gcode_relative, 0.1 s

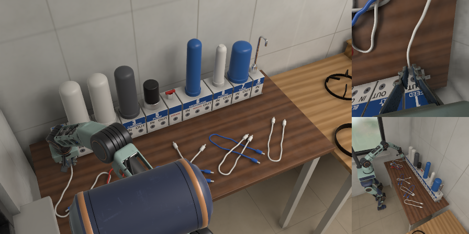R 687 252 52, 31 0 -95, -1 100 0, 14. Base. Camera -308 193 1298, 62 -27 -74, -40 -92 -1

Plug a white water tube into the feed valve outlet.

G91 G1 X3.5 Y-0.1 Z-0.2 A0.0 B0.0 C0.0 S0.0
